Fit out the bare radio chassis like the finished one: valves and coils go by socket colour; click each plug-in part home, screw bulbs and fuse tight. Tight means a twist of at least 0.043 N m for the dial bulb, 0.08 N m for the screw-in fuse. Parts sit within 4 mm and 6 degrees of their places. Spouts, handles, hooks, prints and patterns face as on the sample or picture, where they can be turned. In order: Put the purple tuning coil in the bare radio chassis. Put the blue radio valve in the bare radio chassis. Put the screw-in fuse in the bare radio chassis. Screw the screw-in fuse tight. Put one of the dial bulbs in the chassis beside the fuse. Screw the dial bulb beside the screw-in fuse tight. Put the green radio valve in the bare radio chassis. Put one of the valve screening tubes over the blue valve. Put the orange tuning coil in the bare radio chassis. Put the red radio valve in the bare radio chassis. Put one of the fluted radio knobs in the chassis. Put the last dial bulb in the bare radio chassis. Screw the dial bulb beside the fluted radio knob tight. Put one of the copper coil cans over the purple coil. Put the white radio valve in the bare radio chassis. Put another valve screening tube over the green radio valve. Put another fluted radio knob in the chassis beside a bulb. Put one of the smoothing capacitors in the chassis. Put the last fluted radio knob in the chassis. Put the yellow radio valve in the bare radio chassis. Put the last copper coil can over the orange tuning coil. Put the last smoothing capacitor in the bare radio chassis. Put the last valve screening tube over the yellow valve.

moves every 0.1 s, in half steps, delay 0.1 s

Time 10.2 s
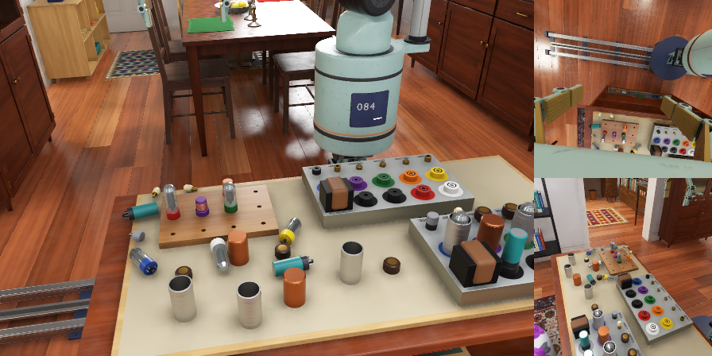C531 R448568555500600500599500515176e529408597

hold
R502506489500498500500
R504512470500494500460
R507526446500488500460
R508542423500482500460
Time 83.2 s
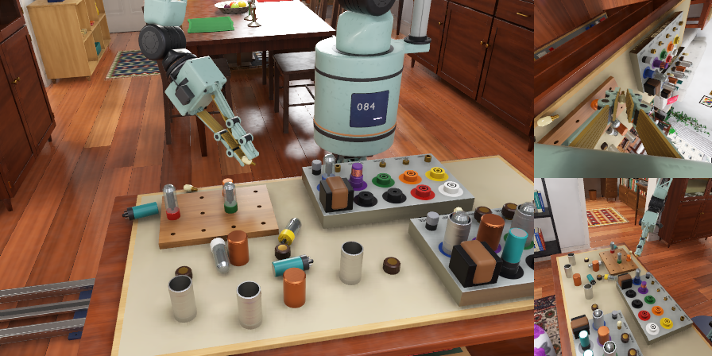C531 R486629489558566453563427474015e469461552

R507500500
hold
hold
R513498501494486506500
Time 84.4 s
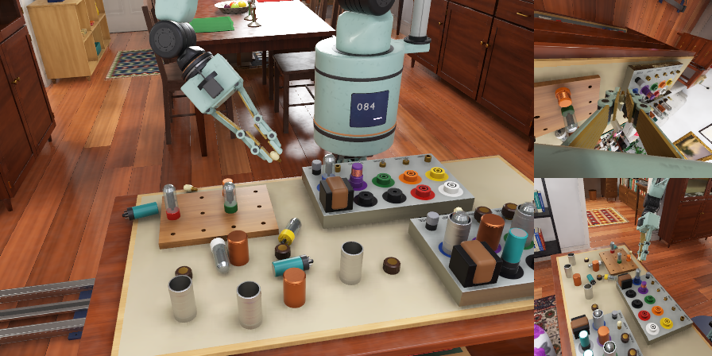C531 R501627490564570469577441526015e479458544

R532496501485468510500
R532498501485468510500
R532498501486466508500
R532496501486466508500
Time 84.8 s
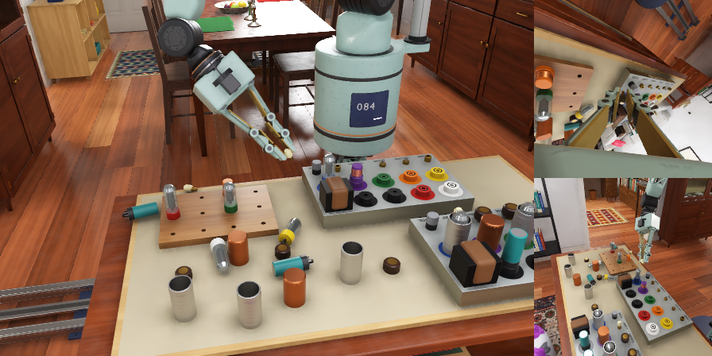C531 R508627490565572477571452551015e484456539

R532496501486466508500
R534496502486466508500
R534496502484466507500
R532496501484468507500
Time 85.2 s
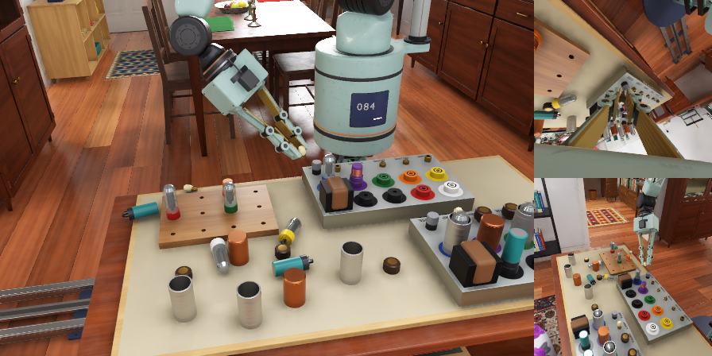C531 R515626490565574486558463573015e491454535

R532496501484466507500
R532496501485466505500
R534496502485466505500
R534496502485466505500
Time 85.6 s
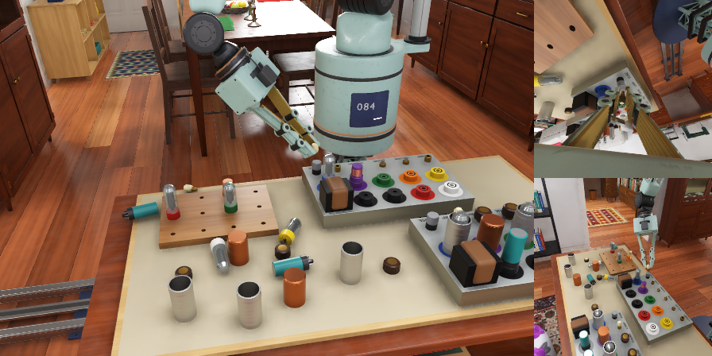C531 R522625490564576493538476589015e497452532

R534496502485466505500
R532498501485466505500
R532500501486466503500
R531504500486466503500
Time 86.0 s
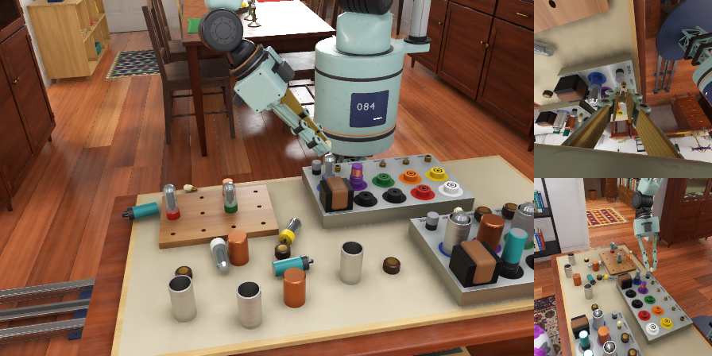C531 R530624491562579501514488598015e505450528

R528510500486466503500
R519516500487470502500
R512520500490476501500
R504522500495486501500
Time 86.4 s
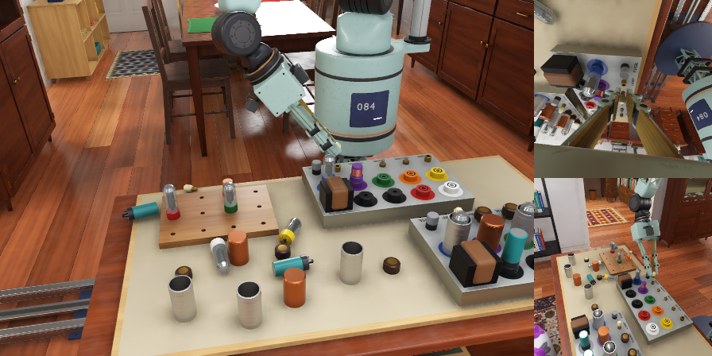C531 R535627491559580508489498599015e511450524

R502522501497494501500
hold
R498504499
hold
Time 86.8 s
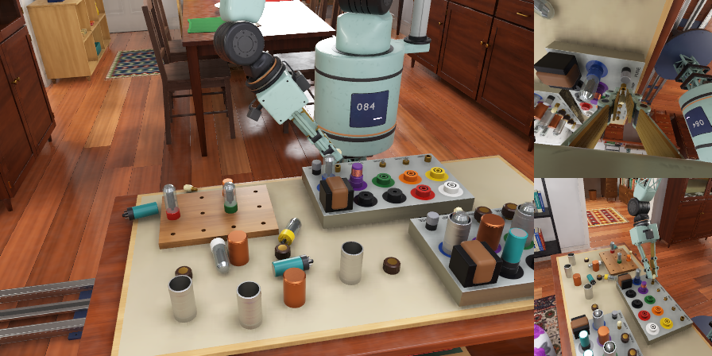C531 R535631491559580509484500599015e510453520

hold
hold
R502508501499500502500
R502514501
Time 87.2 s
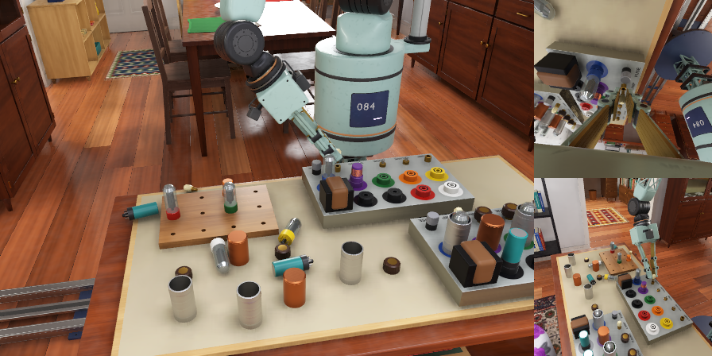C531 R535631490558581509485500599015e510453521

R502516501
R500512500
R500506500
R500502500
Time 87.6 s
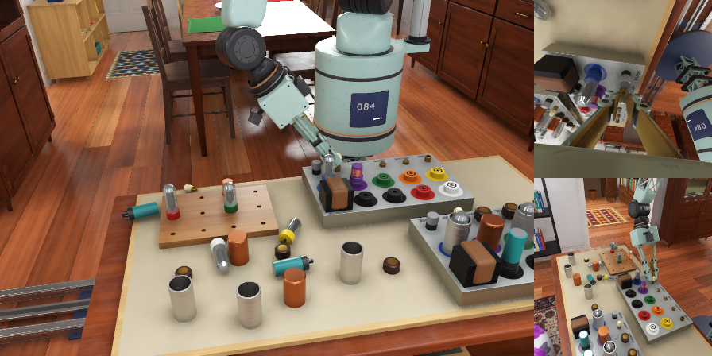C531 R536634491558581509485500599015e509455519

hold
hold
hold
R500502500500500500512
hold
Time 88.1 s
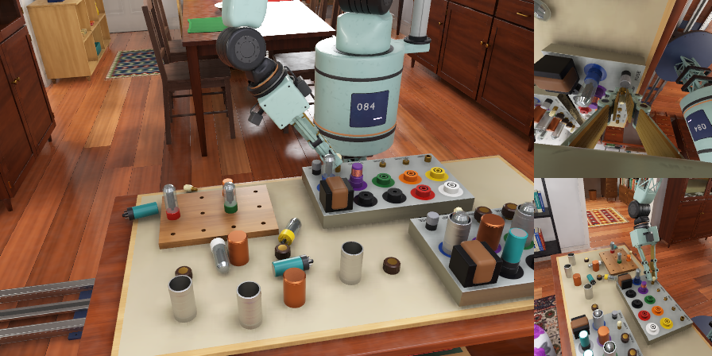C531 R536634491558581509485500599015e510455519

hold
hold
R500500500499500502497
R500498500498500508500
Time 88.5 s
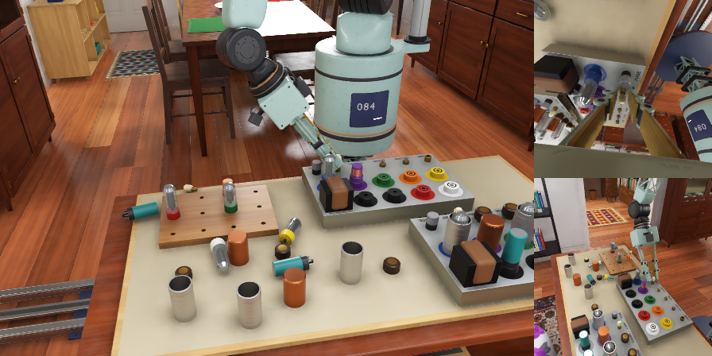C531 R536634491558581509485500599028e509455519

R504496500497498517500
R506492501496496526500
R508492502495496532500
R509490501495496536500
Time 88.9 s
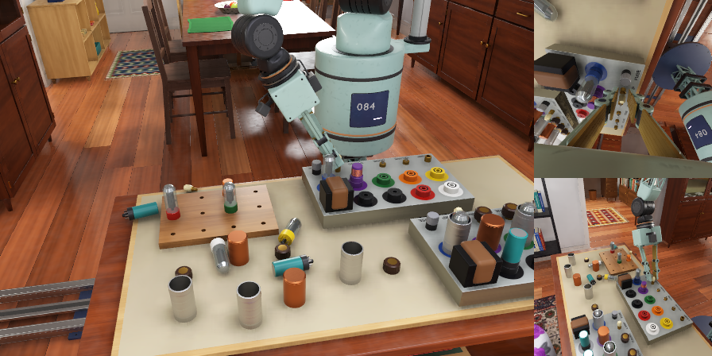C531 R536633491546589507483501599025e516449521

R509492501494494538500
R511494502493494540500
R511498502494494538500
R512500500496494535500
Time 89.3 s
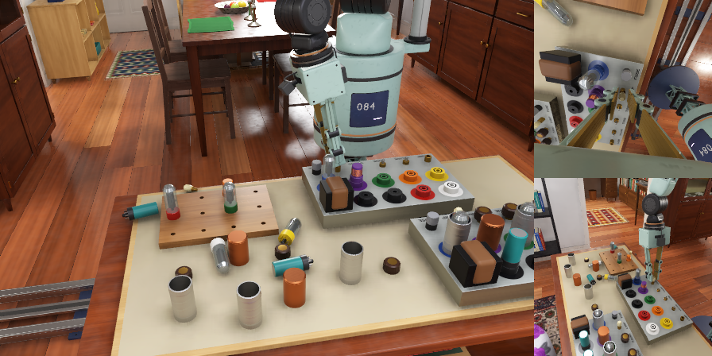C531 R538632491520598503479501598025e534438525

R509502501497496528500
R507502500498498520500
R505504499497498512500
R503504499
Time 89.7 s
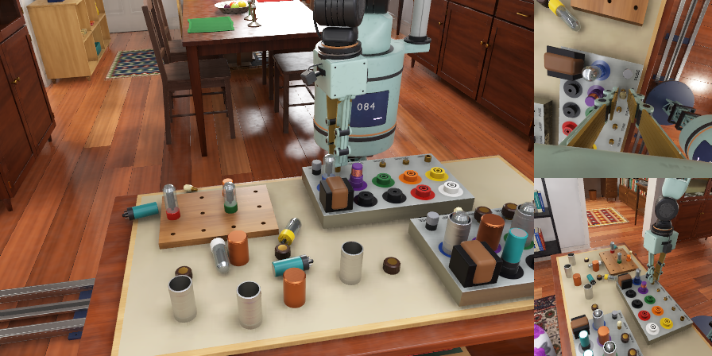C531 R540632491502600500477500597025e547435525

R499502502501500503500
hold
hold
hold
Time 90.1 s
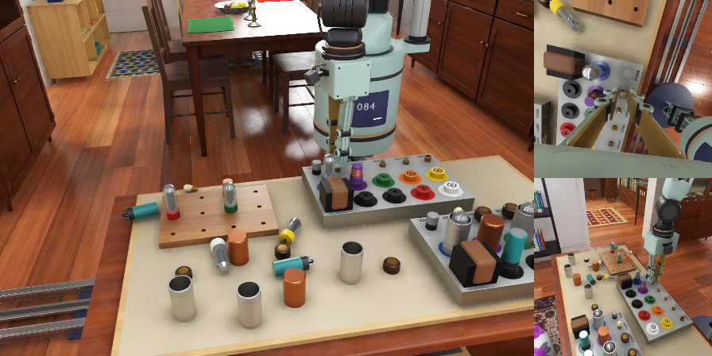C531 R540633491500600500476500597025e549435524

hold
R502500501
R502498501500498500485
hold
hold
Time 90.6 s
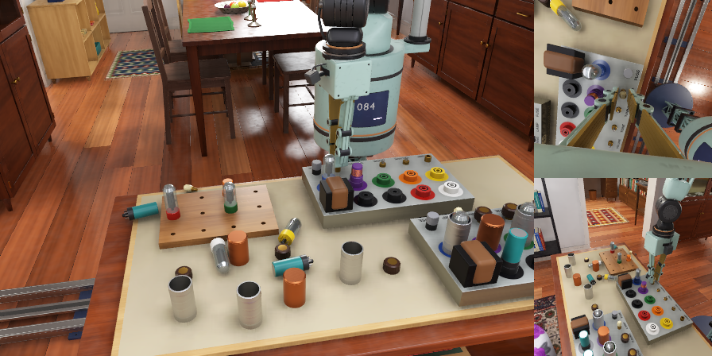C531 R540632491500600500476500597025e549435524

hold
hold
hold
R499500502500506500500
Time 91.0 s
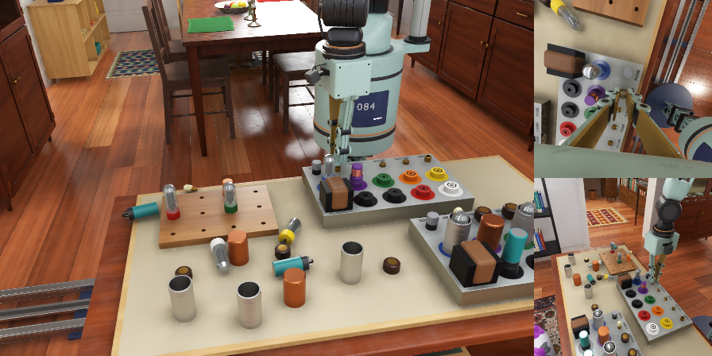C531 R540632491500600500476500597015e549435524

R499502502500536500500
R500502500500566500500
R500502500500580500500
R499502502500582500500
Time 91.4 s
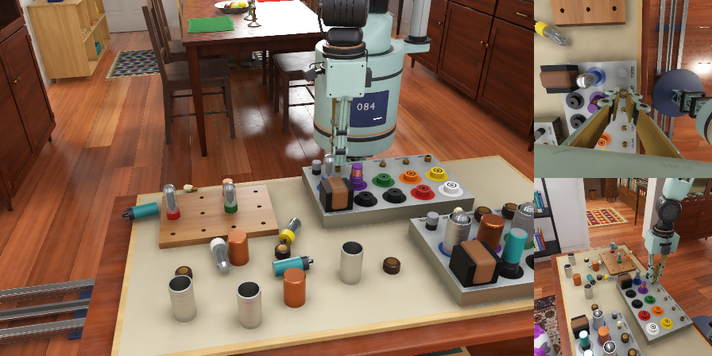C531 R540632491500600500509500600015e549435524

R499502502500582500500
R499502502500582500500
R499502502500580500500
R499502502501580498500
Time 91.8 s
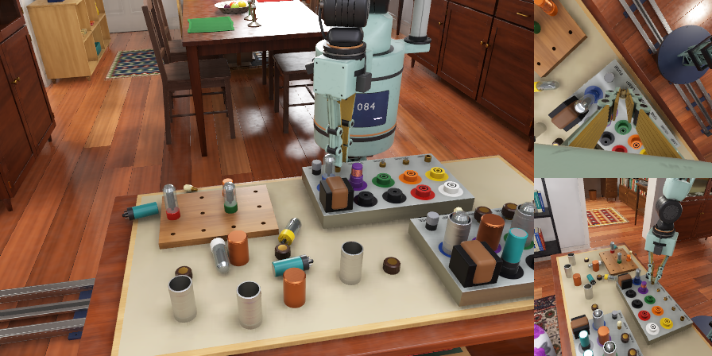C531 R540632491500600499566500575015e549435524

R499502502502582501500
R499502502501582503500
R501502503498582499500
R501502503501582498500
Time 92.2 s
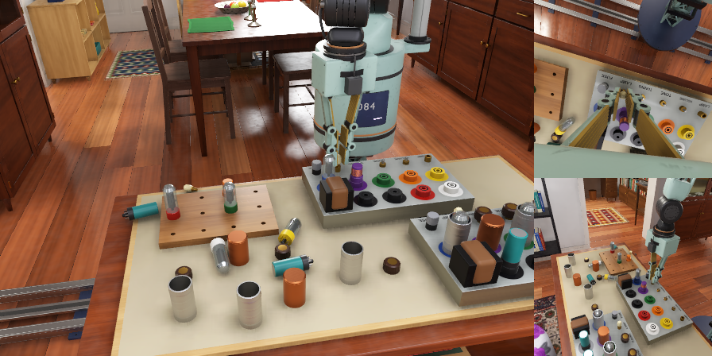C531 R540633491500600499598501522015e550435524

R499502502503580499500
R499502502500580500500
R501502503498582499500
R502502501502582501500
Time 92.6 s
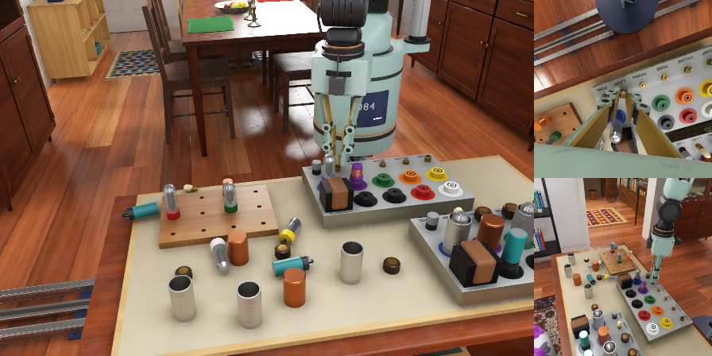C531 R540633491500600498592499461015e549435524

R502502501503580499500
R502502501499580497500
R501502503499582497500
R499502502502580501500
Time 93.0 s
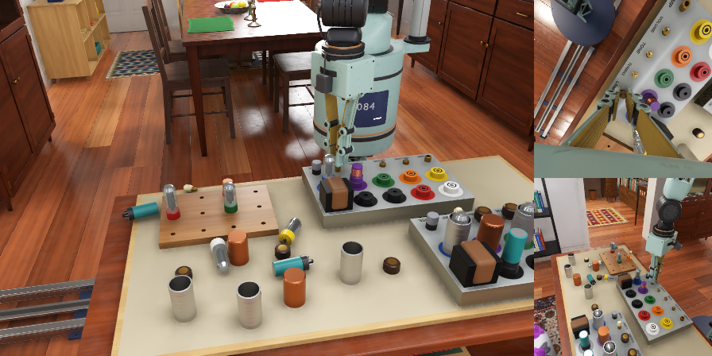C531 R540633491500600499551499414015e549435524

R502502501501580498500
R502502501500582500500
R502502501501582498500
R502502501500582500500
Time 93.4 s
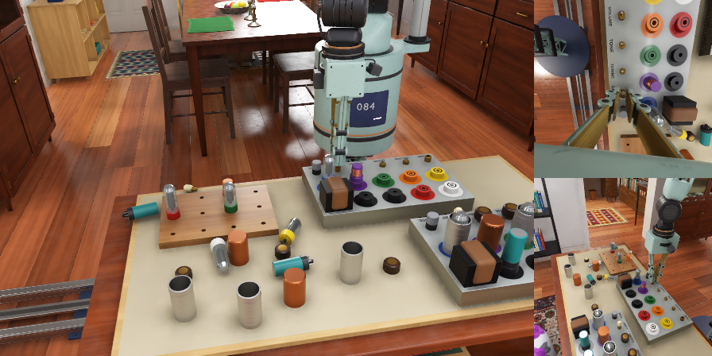C531 R540633491500600500492500400015e549435524

R502502501498580499500
R502502501501582498500
R500502500503582499500
R502502501500580500500
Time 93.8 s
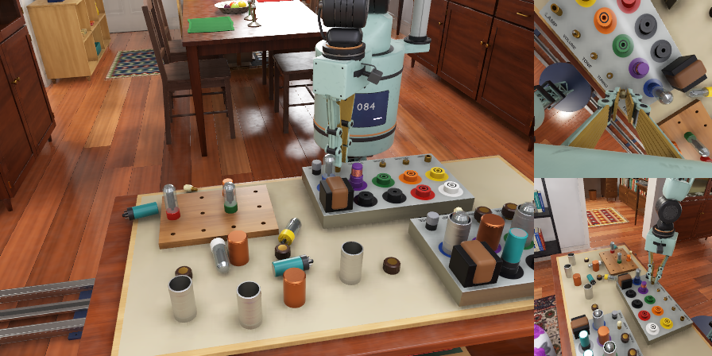C531 R540633491500600500434500425015e549435524

R502502501498580499500
R500502500503580499500
R500502500501580498500
R502502501500574500500
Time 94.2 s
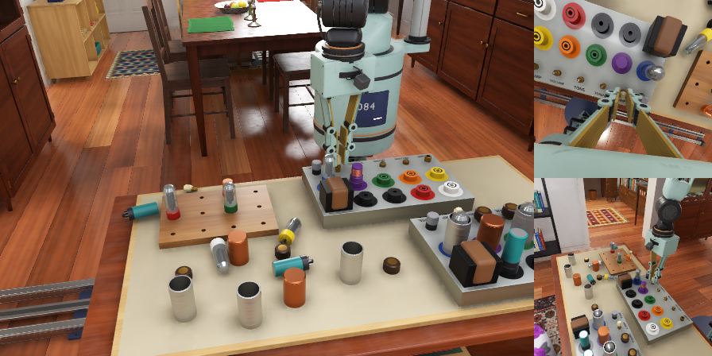C531 R540633491500600500403501477015e549435524

R500502500500546500500
hold
R500502500500502500500
hold
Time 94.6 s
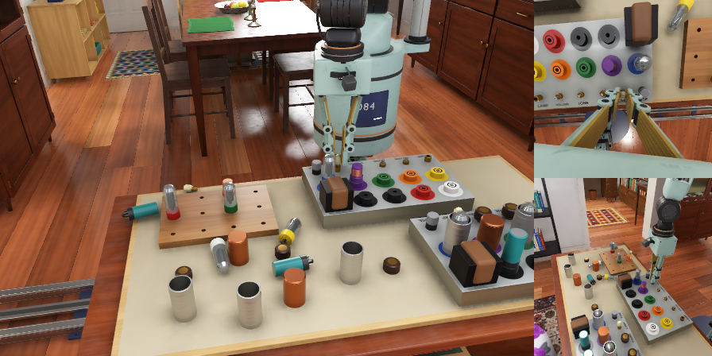C531 R540633492501600499400501506015e548435524

hold
R500502500501498498510
R500502500500498500509
hold
